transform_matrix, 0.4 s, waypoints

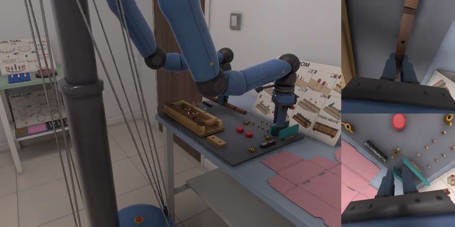R 537 -254 87, 0 0 -100, 57 82 0, 22. L 540 70 69, 1 0 -100, 100 0 1, 17. Base. Camera -270 -829 515, 46 80 -39, 86 -51 -2
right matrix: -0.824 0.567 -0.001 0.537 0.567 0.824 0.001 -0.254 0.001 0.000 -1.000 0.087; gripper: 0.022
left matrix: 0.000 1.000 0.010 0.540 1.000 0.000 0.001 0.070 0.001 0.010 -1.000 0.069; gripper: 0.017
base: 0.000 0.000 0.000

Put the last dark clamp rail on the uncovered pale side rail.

right matrix: -0.824 0.567 0.000 0.537 0.567 0.824 0.001 -0.254 0.000 0.000 -1.000 0.088
left matrix: -0.003 1.000 -0.002 0.447 1.000 0.003 -0.001 0.069 -0.001 -0.002 -1.000 0.101; gripper: 0.000
base: 0.000 -0.001 0.000
